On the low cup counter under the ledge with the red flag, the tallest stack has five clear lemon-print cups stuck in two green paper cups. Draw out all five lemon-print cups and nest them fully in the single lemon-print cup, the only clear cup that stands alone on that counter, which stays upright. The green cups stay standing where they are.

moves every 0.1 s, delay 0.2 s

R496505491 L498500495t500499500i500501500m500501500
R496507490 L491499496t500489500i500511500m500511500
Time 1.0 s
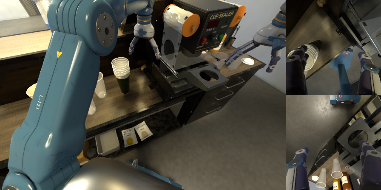C550 R605570353501600503406500535126t500425646i512574647m488574647e575523271 L499581390500600500594500465126t500575645i512426647m488426647e469521309

L479500495499501501500t500491503i500507502m500507502
L465500495497502502500t500497500i500504500m500504500
R496505491 L454499495496502502500t500499499i500503499m500503499
L450499494496502503500t500500498i500502499m500502499
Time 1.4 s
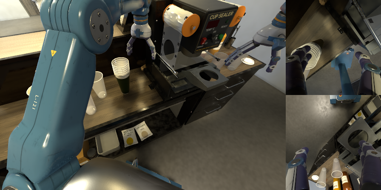C550 R605571352501600502406500535126t500425646i512574647m488574647e575523271 L493581389499600499593500464117t500567647i512433648m488433648e466520309

L448498493495502503500t500498499i500503499m500503499
L454498494496502503500t500497501i500502501m500502501
L464499495497501503500t500484503i500513502m500513502
L478499496t500499500i500501500m500501500
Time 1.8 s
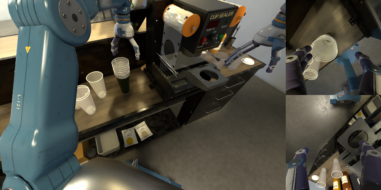C550 R605571352501600502406500535126t500425646i512574647m488574647e575522271 L473581388496600492592500461113t500566646i512436647m488436647e455517309

L490500496499500501500t500493501i500506501m500506501
Lt500507498i500494499m500494499
Li500495499m500495499
hold
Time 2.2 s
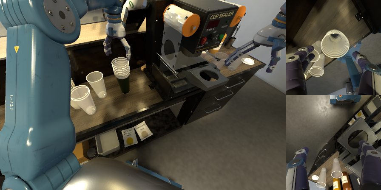C550 R605571352501600502406500535126t500425646i512574647m488574647e575522271 L465581387495599490592501460100t500559647i512442648m488442648e449517309

Lt500502499
L498499497
L498498496
hold
hold
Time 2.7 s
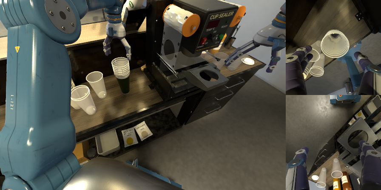C550 R605571352501600502406500535126t500425646i512574647m488574647e575522271 L465581387494599490592501460110t500564646i512437647m488437647e449517309

L498502496
L499510496
L499521496
L499531497
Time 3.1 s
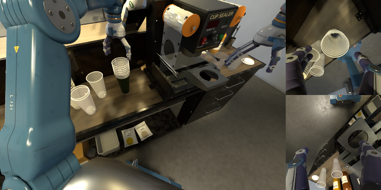C550 R605571352501600502406500535126t500425646i512574647m488574647e575522271 L465581387494599490592501460110t500564645i512437647m488437647e449517309

L499538498
L499534498
L499527497
L498519497
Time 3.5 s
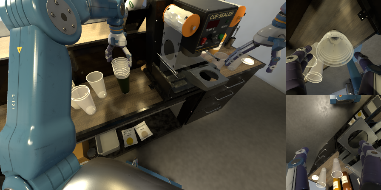C550 R605571352501600502406500535126t500425646i512574647m488574647e575522271 L465593387494599490592501460110t500564645i512437647m488437647e449518311

L498511497
L499505497
hold
hold
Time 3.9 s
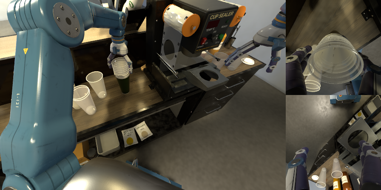C550 R605571352501600502406500535126t500425646i512574647m488574647e575522271 L465603387494599490592501460110t500564645i512437647m488437647e449520312

hold
Lt500486500i500511500m500511500
hold
Li500511500m500511500
Lt500495500i500504500m500504500
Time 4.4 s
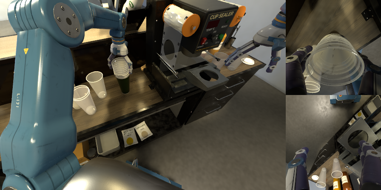C550 R605571352501600502406500535126t500425646i512574647m488574647e575522271 L465603387494599490592501460099t500558646i512442647m488442647e449521312

Lt500507500i500501500m500501500
Lt500503501i500503500m500503500
Lt500497501i500506500m500506500
Lt500489500i500510500m500510500
Lt500489500i500510500m500510500
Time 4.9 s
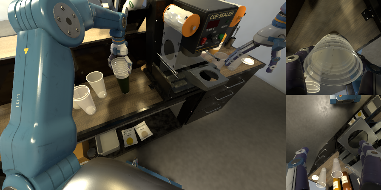C550 R605571352501600502406500535126t500425646i512574647m488574647e575522271 L465603387494599490592501460092t500557646i512448647m488447647e449521312

Lt500489500i500510500m500510500
Lm500510500
hold
L498497497
L498494497
L498487497
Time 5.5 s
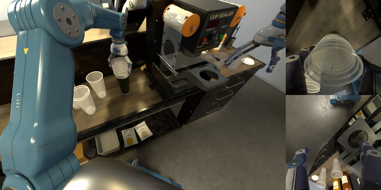C550 R605571352501600502406500535126t500425646i512574647m488574647e575522271 L465603387494599490592501460086t500554646i512451647m488451647e449521312

L498478497
L499467497
L499456497
L499450496
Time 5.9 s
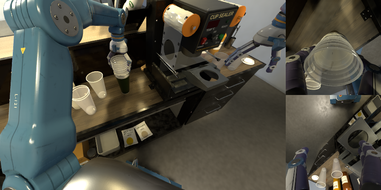C550 R605571352501600502406500535126t500425646i512574647m488574647e575522271 L465598387494599490592501460085t500553646i512451647m488451647e449519311

L498449496
L498450495
L498451495
L491456492
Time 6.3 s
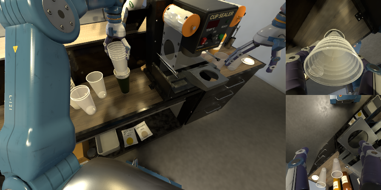C550 R605571352501600502406500535126t500425646i512574647m488574647e575522271 L465578387494599490592501460085t500553646i512451647m488451647e449516309

L478467489
L464481486t500492500i500508500m500508500
L454496485
L449505484i500507500
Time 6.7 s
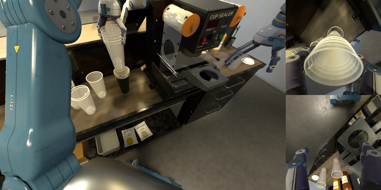C550 R605571352501600502406500535126t500425646i512574647m488574647e574522271 L461559386494599490592501460085t500553646i512451647m488451647e449516308

L449507485
R497504492 L453506486
L458506487t500493501m500507500
L468504489
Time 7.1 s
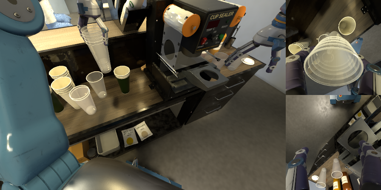C550 R605571352501600502406500535126t500425646i512574647m488574647e575522271 L442559380495599490592501460085t500553646i512451647m488451647e435512302

L477502491i500506500
L486501493
hold
hold
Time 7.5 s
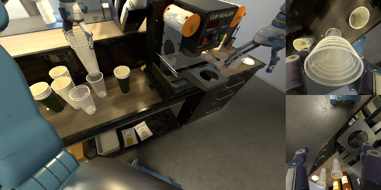C550 R605571352501600502406500535126t500425646i512574647m488574647e575522271 L428562377495599490592501460086t500554646i512452647m488451647e424512298

hold
L499510495499500501500
L499523494498500502500
L499537495
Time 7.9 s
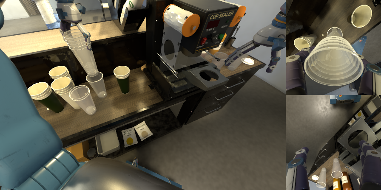C550 R605571352501600502406500535126t500425646i512574647m488574647e575522271 L427562376494599490592501460086t500554646i512452647m488451647e422512297

L499549497
L498552498
L498553497
L498547496
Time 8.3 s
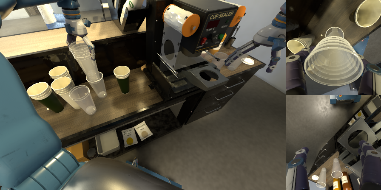C550 R605571352501600502406500535126t500425646i512574647m488574647e575522271 L427577376492599488592502460086t500554646i512452647m488451647e419514298

L499541496
L498532497
L498522497
L498514496
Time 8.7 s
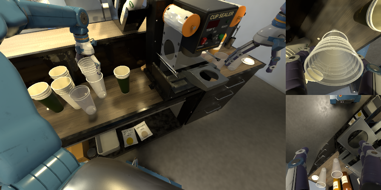C550 R605571352501600502406500535126t500425646i512574647m488574647e575522271 L427598376492599488592502460086t500554646i512452647m488451647e415519301

L498508496
L498503496
hold
hold
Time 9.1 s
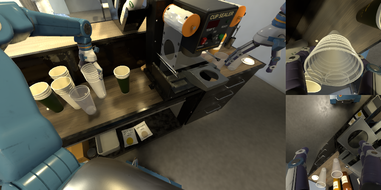C550 R605571352501600502406500535126t500425646i512574647m488574647e575522271 L427606376493599488592502460086t500554646i512452647m488451647e414521303

hold
Lt500496500i500503500m500504500
Lt500501500i500500501m500500501
L498499497500499500500t500502500i500498500m500498500
Lt500504500i500496500m500496500
Lt500510500i500488500m500489500
L498499496t500510500i500488500m500488500
L498499496t500505500m500491500
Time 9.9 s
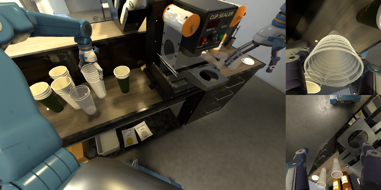C550 R605571352501600502406500535126t500425646i512574647m488574647e575522271 L427606376493599488592502460090t500556646i512449647m488449647e414521303

Li500497499
Lm500499500
hold
L498493497
L498481496
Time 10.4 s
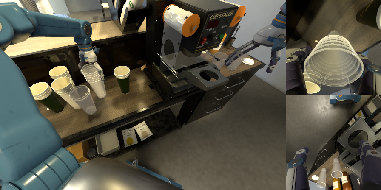C550 R605571352501600502406500535126t500425646i512574647m488574647e575522271 L427606376493599488592502460109t500564646i512438647m488438647e414521303

L498467496
L498454496t500499500
L498447496
L498447496
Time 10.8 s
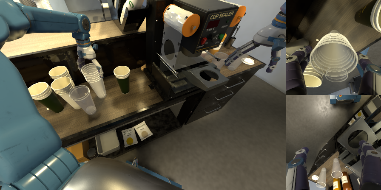C550 R605571352501600502406500535126t500425646i512574647m488574647e575522271 L427599376493599488592502460109t500564646i512438646m488438647e415519301

L498453496
L498462496
L498475497
L498489497
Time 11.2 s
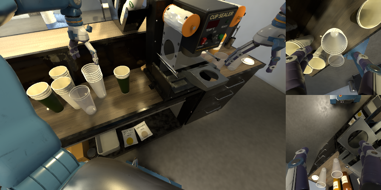C550 R605571352501600502406500535126t500425646i512574647m488574647e575522271 L427578376493599489592502460108t500563646i512438646m488438647e418514298

L498498497
hold
hold
hold
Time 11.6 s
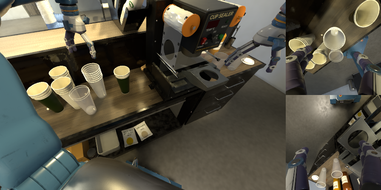C550 R605571352501600502406500535126t500425646i512574647m488574647e575522271 L427571376493599488592502460108t500563646i512438646m488438647e420513297

hold
hold
hold
hold
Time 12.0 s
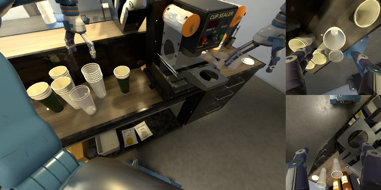C550 R605571352501600502406500535126t500425646i512574647m488574647e575522271 L427571376493599488592502460108t500563646i512438646m488438647e420513297

hold
hold
hold
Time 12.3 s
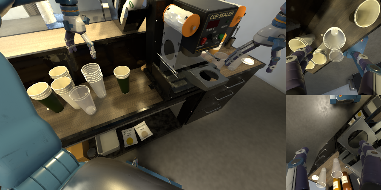C550 R605571352501600502406500535126t500425646i512574647m488574647e575522271 L427571376493599488592502460108t500563646i512438646m488438647e420513297

hold
hold
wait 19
R497504492
done
